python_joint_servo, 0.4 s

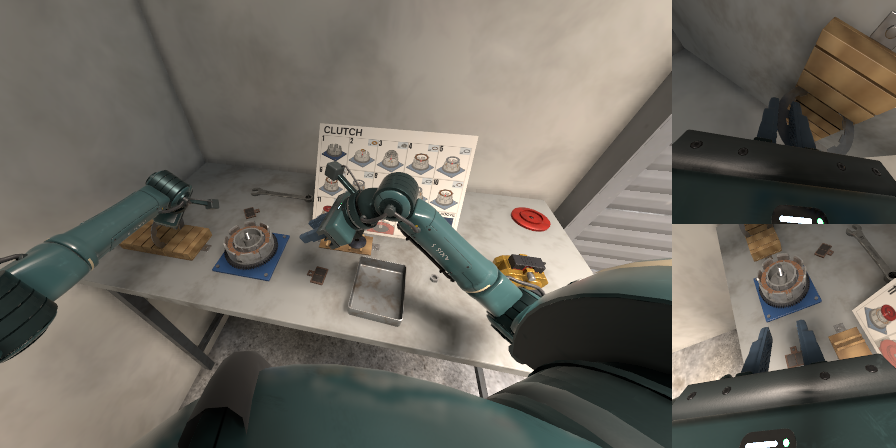R joints 23 31 -24 124 -130 76 -4, 464 -96 166, 50 58 -65, 76 -65 1, 33. L joints 71 15 -76 45 -147 62 -72, 732 225 82, 60 29 -75, -78 45 -44, 15. Torso joints 451. Base. Head -19 44. Camera 107 -27 533, 68 -24 -69, -33 -94 0
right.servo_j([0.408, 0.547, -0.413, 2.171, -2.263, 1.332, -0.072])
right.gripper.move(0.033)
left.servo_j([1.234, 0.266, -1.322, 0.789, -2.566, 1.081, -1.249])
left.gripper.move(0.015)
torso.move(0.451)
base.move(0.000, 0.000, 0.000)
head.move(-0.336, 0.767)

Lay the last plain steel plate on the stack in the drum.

left.servo_j([1.257, 0.285, -1.317, 0.831, -2.552, 1.119, -1.256])
left.gripper.move(0.000)
head.move(-0.335, 0.766)
